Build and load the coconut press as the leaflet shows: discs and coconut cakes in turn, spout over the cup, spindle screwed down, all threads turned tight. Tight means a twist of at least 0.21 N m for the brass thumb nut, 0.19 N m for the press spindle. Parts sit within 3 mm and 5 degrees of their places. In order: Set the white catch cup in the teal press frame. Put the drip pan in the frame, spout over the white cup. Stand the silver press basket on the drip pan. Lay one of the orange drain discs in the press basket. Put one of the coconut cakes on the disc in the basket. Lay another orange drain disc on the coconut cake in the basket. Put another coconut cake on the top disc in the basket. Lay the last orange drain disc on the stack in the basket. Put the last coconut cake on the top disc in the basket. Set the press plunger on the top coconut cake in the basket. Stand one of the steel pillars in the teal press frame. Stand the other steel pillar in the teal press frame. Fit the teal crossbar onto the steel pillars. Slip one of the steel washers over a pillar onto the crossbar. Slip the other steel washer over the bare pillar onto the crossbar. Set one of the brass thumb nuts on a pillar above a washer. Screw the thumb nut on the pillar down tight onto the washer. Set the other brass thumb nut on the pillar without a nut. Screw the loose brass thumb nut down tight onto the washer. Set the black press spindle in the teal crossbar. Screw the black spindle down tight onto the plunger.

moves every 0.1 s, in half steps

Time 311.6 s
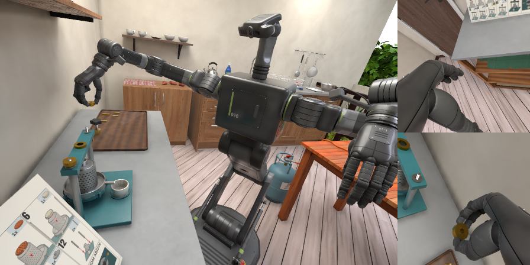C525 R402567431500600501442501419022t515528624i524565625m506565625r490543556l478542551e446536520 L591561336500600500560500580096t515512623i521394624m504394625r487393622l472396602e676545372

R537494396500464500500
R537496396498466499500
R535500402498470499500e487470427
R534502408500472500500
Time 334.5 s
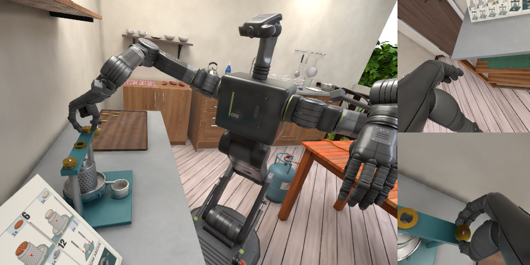C525 R414578397500600500400499495022t503527623i525561625m507567626r490542557l478541552e443519478 L591561335500600500560500580096t515512623i521394624m504394625r487393622l472396602e676545372

R500498504t501498500i499501500m500503500
Rt502495500i500505500m500505500r500499501
Rt506493501i500511500m500507500r500498503l501498502
Rt508495501i499512500m499503499r500499506l501498503
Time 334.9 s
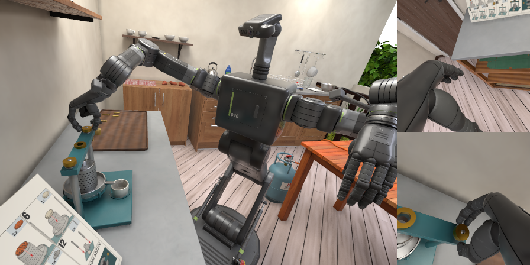C525 R414578398500600500400500496029t505524623i525565625m507571626r490541558l478541552e443519478 L591561336500600500560500580096t515512623i521394624m504394625r487393622l472396602e676545372

Rt507498501i499507500l501499505
Rt505500501i499501501r500500504
Ri500499500l500500503
Ri500499500r500500502
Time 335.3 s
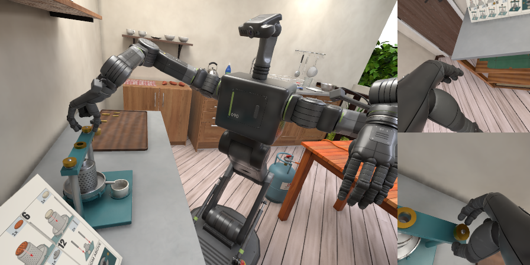C525 R414578398500600499400500496037t514521625i524573625m506573625r490540564l478539558e443519478 L591561336500600500560500580096t515512623i521394624m504394625r487393622l472396602e676545372

Rt501500500r500500502l500500502
hold
R499498502500496500500
R499500502500474500500
R501500503500446500500
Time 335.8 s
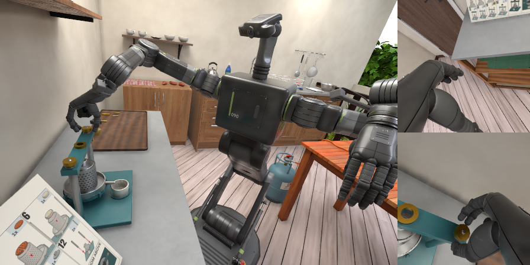C525 R414578398500600500401500483037t515521625i524573625m506573625r490540566l478539559e443519480 L591561335500600500560500580096t515512623i521394624m504394625r487393622l472396602e676545372

R501498503500432500500e491518557
R501496503500428500500
R499498502500428500500
R499500502498432499500e497520544
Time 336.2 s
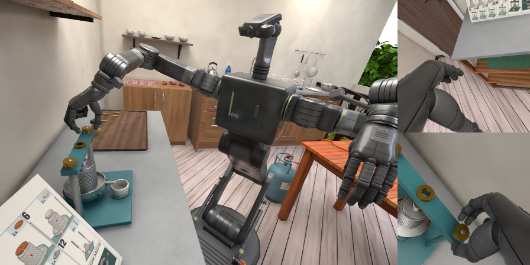C525 R414578398500600501419500441037t515521625i524573625m506573625r490540566l478539559e441524491 L591561336500600500560500580096t515512623i521394624m504394625r487393622l472396602e676545372

R499498502498456499500
R500496500499482502500
hold
R500500500500500500500
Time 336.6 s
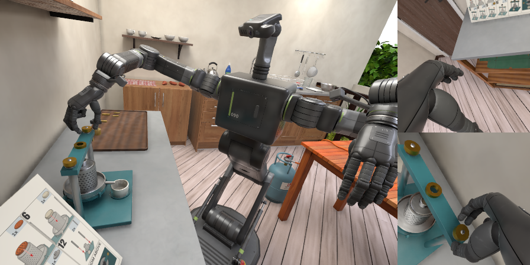C525 R414577398500600500433500426037t515521625i524573625m506573625r490540566l478539559e441525495 L591561336500600500560500580096t515512623i521394624m504394625r487393622l472396602e676545372

hold
Rt500503500i500498500m500498500
Rt500506500i500496500m500496500
Ri500496500m500496500
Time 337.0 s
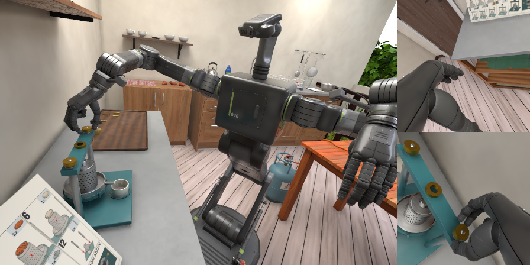C525 R414578398500600500432500426031t515524625i524570625m506570625r490540566l478539559e441525495 L591561336500600500560500580096t515512623i521394624m504394625r487393622l472396602e676545372

Rt500505500i500496500m500496500
Rt500502500i500496500m500496500
Rt500500499i500496500m500496500
Ri500496500m500496500
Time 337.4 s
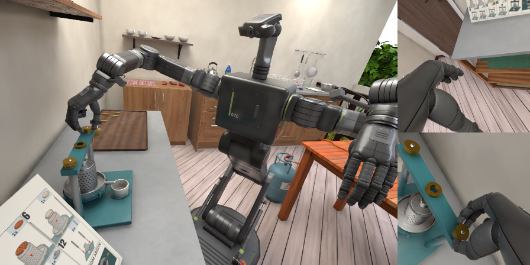C525 R414578398500600500432500426025t515525624i524565625m506566625r490540566l478539559e441525495 L591561336500600500560500580096t515512623i521394624m504394625r487393622l472396602e676545372

Ri500496500m500495500
Ri500495500m500501500
Rt500499500i500495500
Rt500504500i499498500m500497499
Rt501515497i498494498m500491498r500501498l501500498
